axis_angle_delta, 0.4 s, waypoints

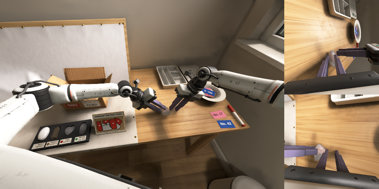R 536 -69 18, -10 30 -95, 31 -89 -32, 28. L 506 2 27, 25 -69 -68, 23 -65 73, 23. Base. Head 15 48. Camera 143 21 531, 65 17 -74, 26 -97 0

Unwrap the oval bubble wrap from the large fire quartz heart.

right position: 0.1 -2.2 3.0; rotation: 0.94 0.33 -0.05 8.0; gripper: 4.4
left position: -0.2 -0.3 1.1; rotation: 0.55 0.83 0.04 1.1; gripper: 1.4
base: 0.0 0.0 0.0
